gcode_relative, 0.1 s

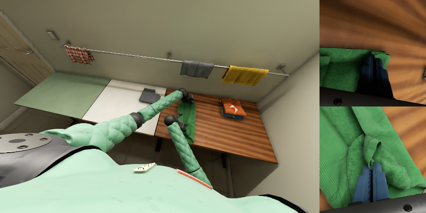R 571 -85 44, 26 -58 -77, -32 -80 50, 3. L 871 -138 33, 21 -59 -78, 1 -80 60, 3. Base. Camera 134 17 897, 57 14 -81, 24 -97 0

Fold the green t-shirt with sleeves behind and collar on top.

T1 G91 G1 X-0.1 Y2.5 Z-1.6 A-1.0 B0.5 C0.1 S0.6
T2 G91 G1 X-0.2 Y2.6 Z-1.3 A-0.6 B-0.1 C0.0 S0.4
